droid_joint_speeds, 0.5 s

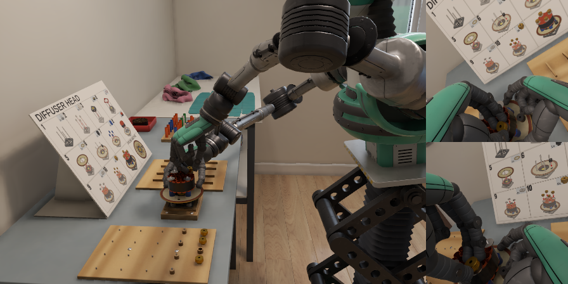R joints 54 34 -70 102 25 -27 102, 526 91 878, 2 86 -50, 100 -1 2, 46, tips 19 6 124, 15 90 125, 6 44 74, -10 40 66, -21 39 59. L joints 128 36 -126 117 64 -62 95, 504 97 930, -2 0 -100, -99 -10 1, 8, tips 16 -36 124, 24 -59 125, 6 -57 124, -10 -42 57, -22 -41 52. Torso joints 233. Base. Camera 375 927 1296, 8 -94 -34, -100 -8 -2

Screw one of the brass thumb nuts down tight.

[0.00, 0.00, 0.00, 0.00, 0.00, 0.00, 0.00, 0.52, -0.003, -0.001, 0.000, -0.001, -0.002, 0.000, 0.000, 0.000, 0.000, 0.000, 0.000, 0.000, 0.000, 0.000, 0.000, -0.11, 0.34, 0.05, -0.22, 0.95, 0.81, -2.47, 1.00, 0.000, 0.000, 0.000, 0.000, 0.000, 0.000, 0.000, 0.000, 0.000, 0.000, 0.000, 0.000, 0.000, 0.000, 0.000, 0.000, 0.000, 0.000, 0.000]
